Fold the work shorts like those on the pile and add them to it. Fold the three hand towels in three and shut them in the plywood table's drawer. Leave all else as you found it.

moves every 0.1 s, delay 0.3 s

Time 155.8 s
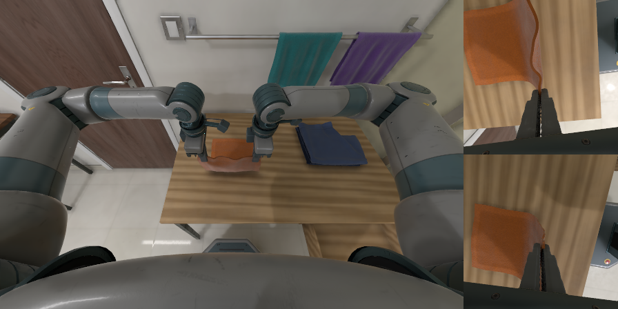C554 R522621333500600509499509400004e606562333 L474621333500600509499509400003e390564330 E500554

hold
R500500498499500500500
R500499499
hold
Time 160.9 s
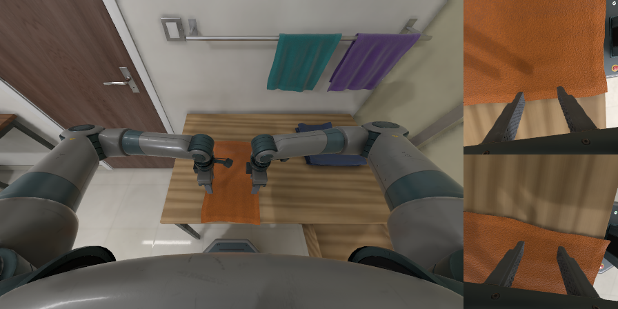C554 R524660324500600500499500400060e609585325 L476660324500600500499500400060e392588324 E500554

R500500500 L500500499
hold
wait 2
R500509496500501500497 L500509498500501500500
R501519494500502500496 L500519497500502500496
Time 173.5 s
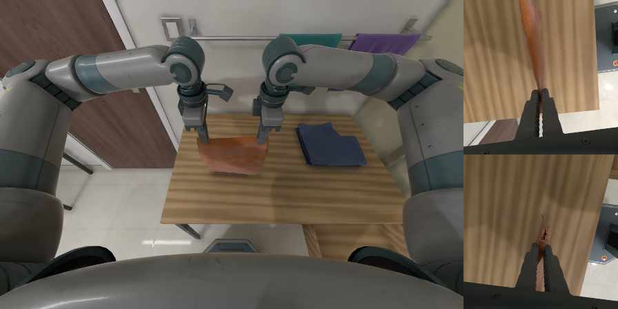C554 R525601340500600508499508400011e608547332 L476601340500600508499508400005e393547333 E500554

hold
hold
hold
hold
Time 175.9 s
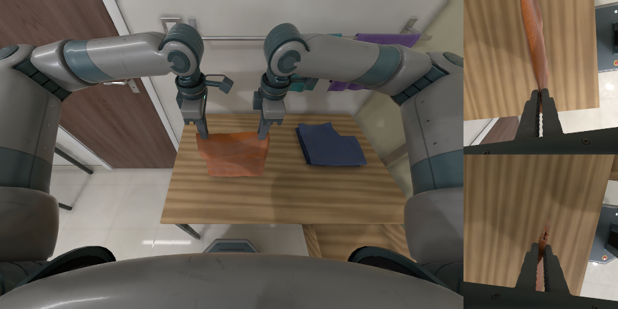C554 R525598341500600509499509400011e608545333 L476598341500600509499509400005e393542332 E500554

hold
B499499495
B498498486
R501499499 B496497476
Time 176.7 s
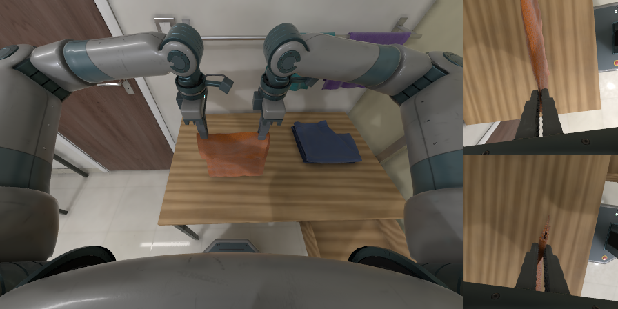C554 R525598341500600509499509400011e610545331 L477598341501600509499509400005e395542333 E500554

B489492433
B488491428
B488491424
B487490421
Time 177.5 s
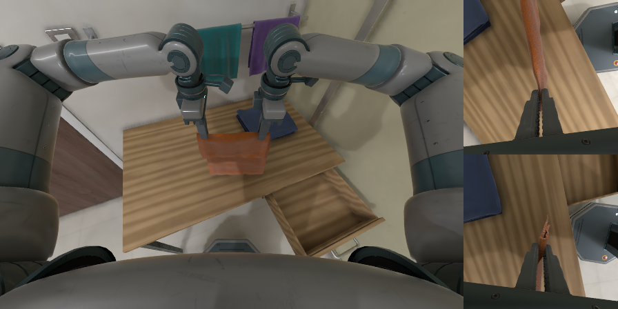C554 R525598341500600509499509400011e608545332 L476598341500600509500509400005e393542332 E500554

B488491424
B488491429
B489492435
B491493442
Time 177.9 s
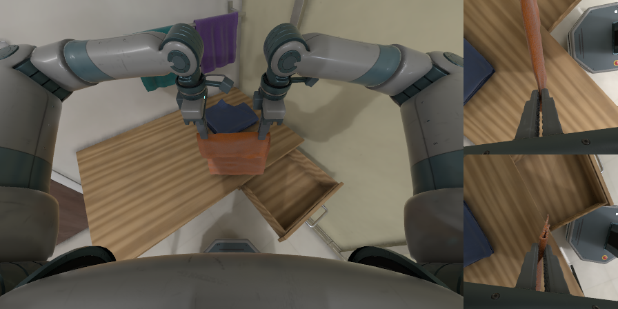C554 R525598341500600509499509400011e608545332 L476598341500600509500509400005e392542332 E500554

R499499499500500499490 B493494450
B494494459
B495496468
B496497478
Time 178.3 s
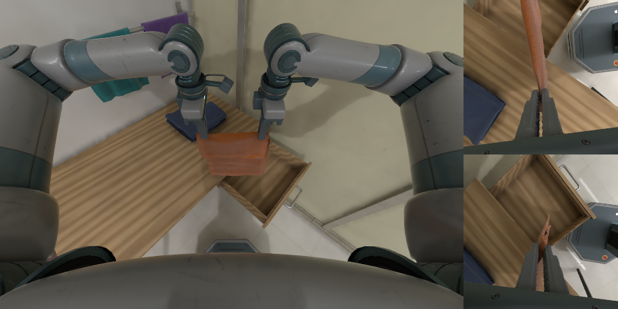C554 R525598341499600509499509400010e608545333 L476598341500600509499509400005e392542333 E500554

B498499488
hold
R498499499
hold
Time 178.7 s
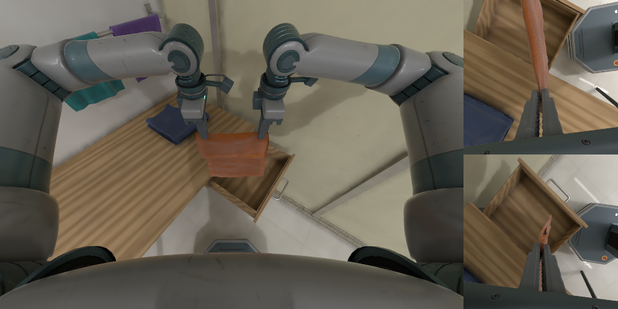C554 R525598341500600508499508400005e607545333 L476598341500600509500509400005e392542333 E500554

hold
hold
hold
hold
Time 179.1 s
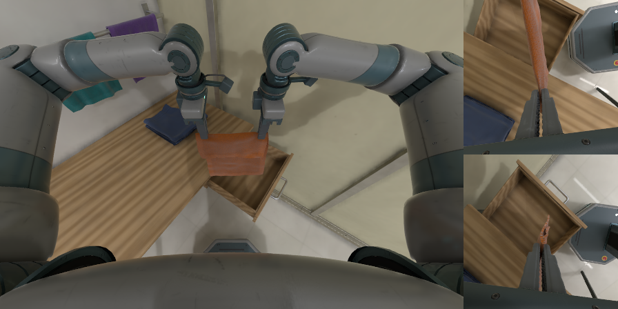C554 R525598341500600508499508400005e608545333 L477598341500600509500509400005e393542332 E500554

hold
hold
hold
hold
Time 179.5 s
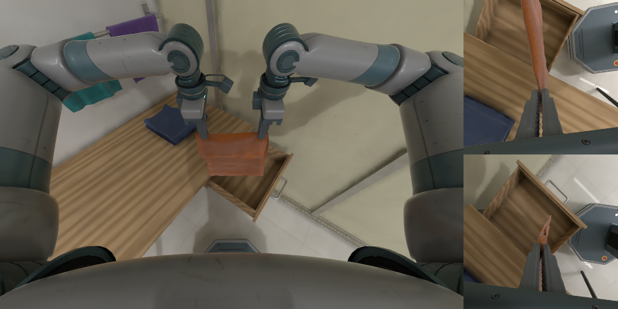C554 R525598341500600509499509400005e608545333 L476598341500600509500509400005e392542333 E500554

hold
hold
hold
hold
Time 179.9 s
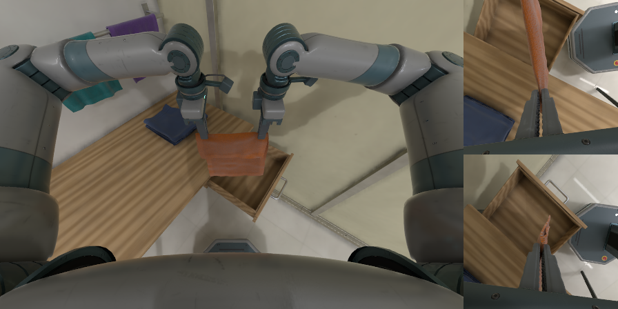C554 R525598341500600508499508400005e608545333 L476598341500600509500509400005e392542332 E500554

hold
hold
hold
hold
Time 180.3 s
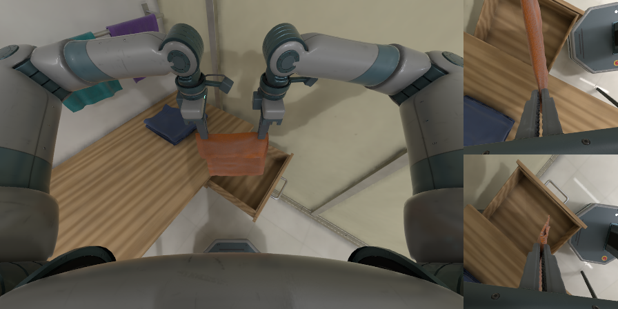C554 R525598341500600508499508400005e608545333 L476598341500600509500509400005e392542332 E500554

hold
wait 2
R508499506500494500500 L510499496500494500500
R516499514499488500500 L520499494499488500500
R524499520499483500500 L529499492499483500500
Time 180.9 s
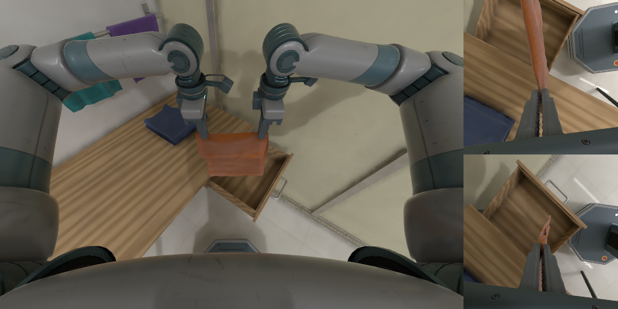C554 R525598341500600508499508400005e608545333 L476598341500600509500509400005e392542332 E500554

R526499521499482500500 L532499492499482500500
R526499521499482500500 L532498491499482500500
R524499521499482500500 L530498491499482500500
R523499521500482500500 L529498491498482499500
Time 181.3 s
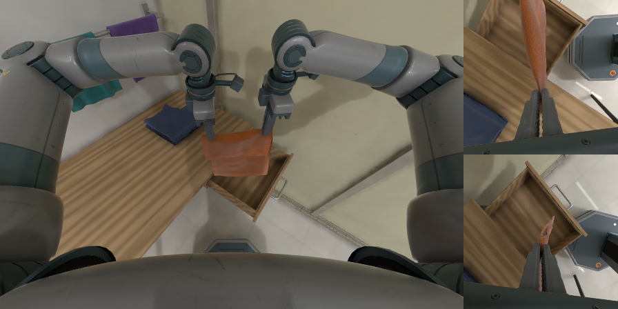C554 R530598346499600507513507401005e612546331 L483598340499600508514508401005e399541335 E500554

R523499521500481499500 L530499491498482499500
R521500519499481499500 L532501491498482499500
R519502517499481499500 L534503491499482499500
R517504515499482499500 L535504490499482498500
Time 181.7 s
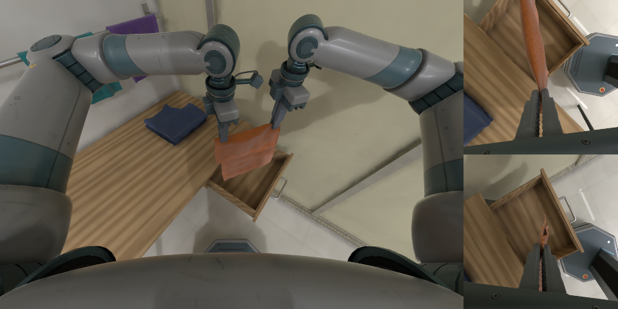C554 R539598354498600505534506406005e619547326 L494598337498600506535506406005e410540339 E500554

R517504514499482498500 L535504490499482498500
R516504514499482498500 L534504490498482498500
R516504514499481498500 L534505490498482498500
R516504514499481498500 L534505491498482498500
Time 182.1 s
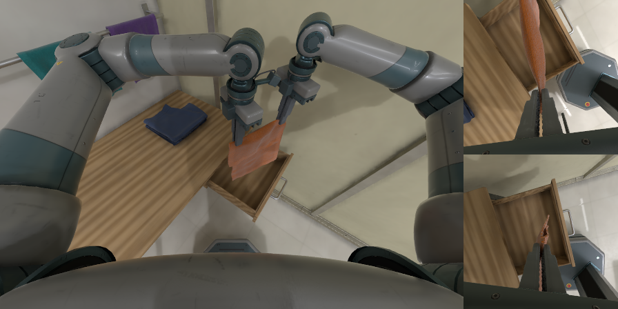C554 R545599360498600503554504416005e622548324 L506599334498600503554504416005e422540342 E500554

R516506514499483499500 L533506491499483498500
R512512509499487499500 L526512492499487499500
R507521504500491499500 L517521493500492499500
R503527500501494499500 L510527494500495499500
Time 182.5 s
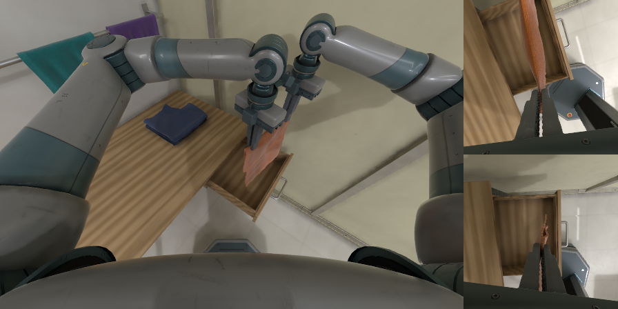C554 R552601366499600501571501430005e623549323 L518601331499600501572501430005e434541343 E500554

R501529498501496500500 L506529495500496499500
R502529498500496500500e503512497 L506529495500496500500e508518499
R502529498500496500500e501506498 L507529494500496500500e509517500
R503529499500496500500e502513497 L508530494500497500500e510517499
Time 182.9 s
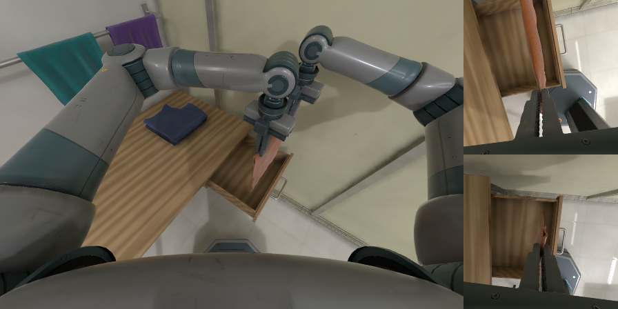C554 R554608368500600500579500438005e624553322 L524608330500600500578500438005e441545344 E500554

R503527498500496500500 L507528495500497499500
R501519498 L504519496
R500508499 L501508498
hold
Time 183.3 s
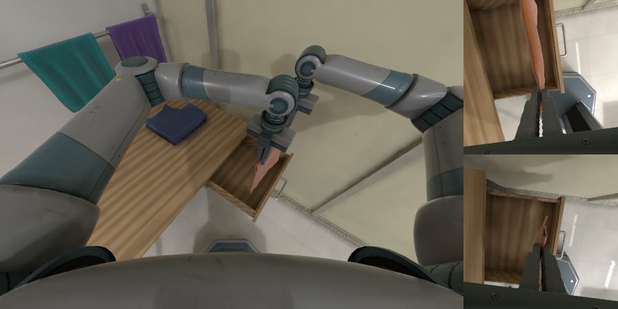C554 R555619368500600500581500442005e626557321 L527619328500600500581500442005e444551344 E500554

hold
hold
hold
hold
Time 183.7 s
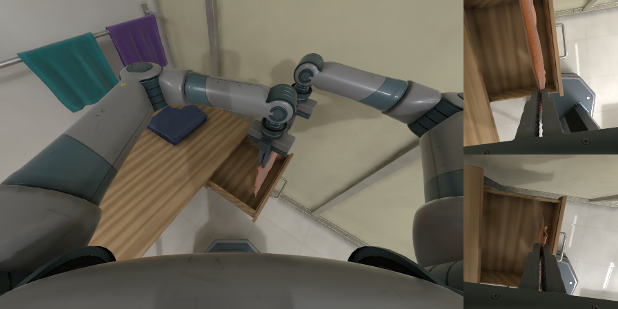C554 R556623367500600500582500443005e626560320 L528623327500600500582500443005e445554343 E500554

hold
R498498498
hold
hold
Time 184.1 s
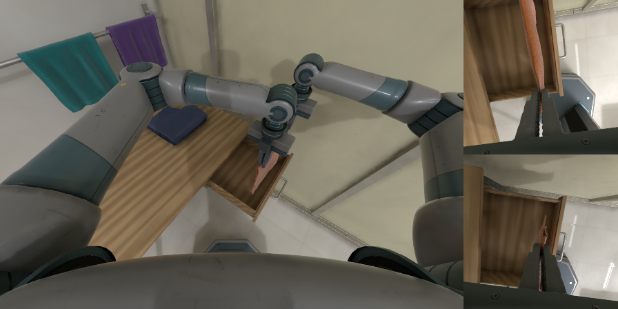C554 R556623367500600500582500443005e626560320 L528623328500600500582499443005e445554343 E500554

hold
hold
hold
hold
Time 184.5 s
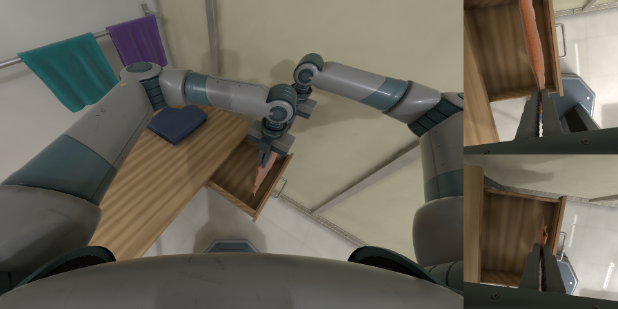C554 R556623367500600500582500443005e626560320 L528623328500600500582499443005e445554343 E500554

hold
hold
hold
hold
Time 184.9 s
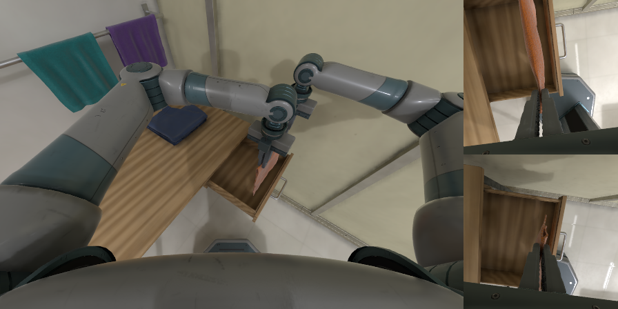C554 R556623367500600500582500443005e626560320 L528623328500600500582499443005e445554343 E500554

hold
hold
hold
hold
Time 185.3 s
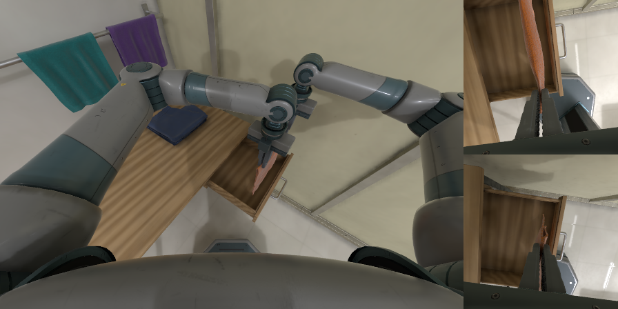C554 R556623367500600500582500443005e626560320 L528623328500600500582499443005e445554343 E500554

hold
hold
R502506497 L502507497
R505513495 L505514495
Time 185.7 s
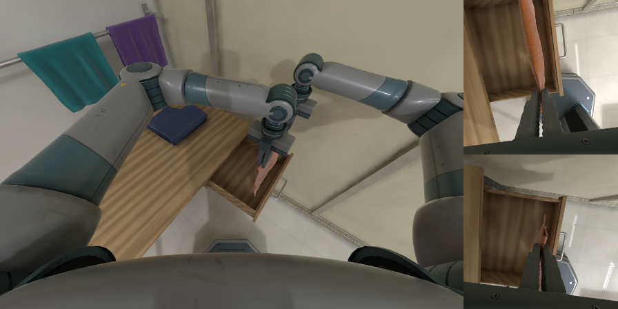C554 R556623367500600500582500443005e626560320 L528623328500600500582499443005e445554343 E500554

R507519494 L507520493
R507520494 L507520494501499501500
R503518496 L502518496
R498515499 L497515500
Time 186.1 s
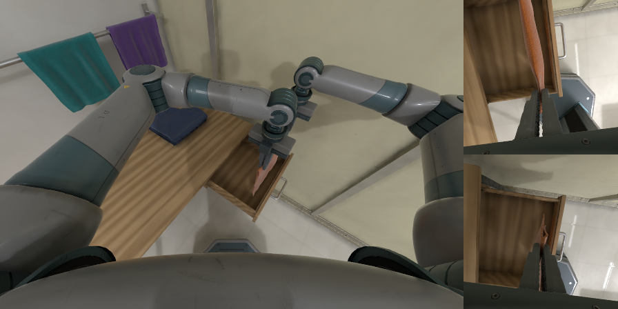C554 R557625366500600500582500443005e627561319 L530626327500600500582499443005e446556343 E500554

R494512503 L494513503
R491512504 L492513504
R488512506501500501500 L489512506
R485512509502500502500 L485512509501500501500
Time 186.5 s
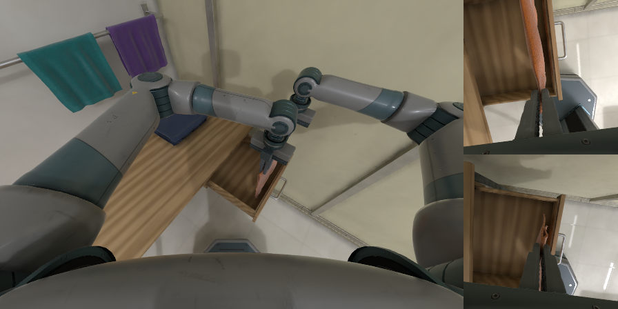C554 R558632366500600500582500443005e628564318 L530632326499600500582501443005e448560343 E500554

R483511511 L482511511502500502500
R481512511502499502500 L481512511502500502500
R480514512502499503500 L480515512502500502500
R479517512503500503500 L479518513502500503500
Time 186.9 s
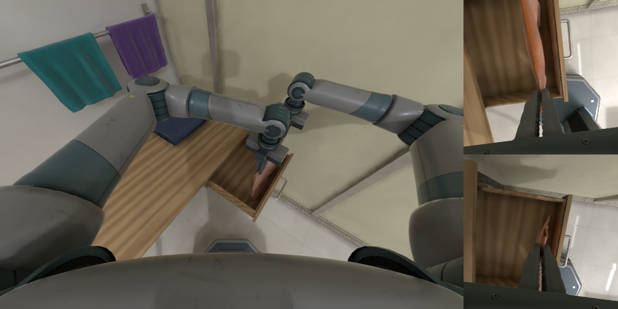C554 R554637369499600501582502443005e625567319 L527637329499600501582501443005e445563343 E500554

R479519513503500503500 L479519513502500503500
R479520513503500503500 L479520513503500503500
R480520513503500503500 L479520513502500503500
R479519513503499503500 L479520513502500503500
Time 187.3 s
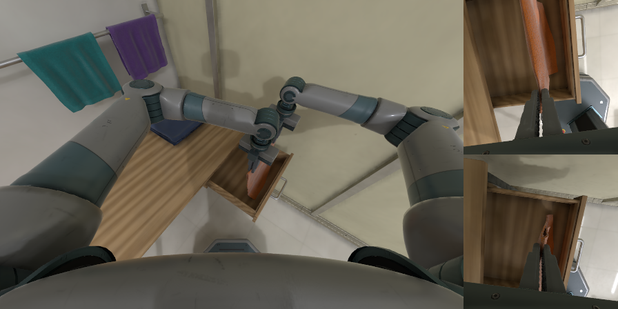C554 R548642373496600503582505443005e621571322 L520642333496600503582505443005e440565342 E500554

R479519513503499503500 L479520513502500503500
R479520513503500503500 L479520513503500503500
R479520513503500503500 L479520513503500503500
R479520513503500504500 L479520512503500503500e491506498
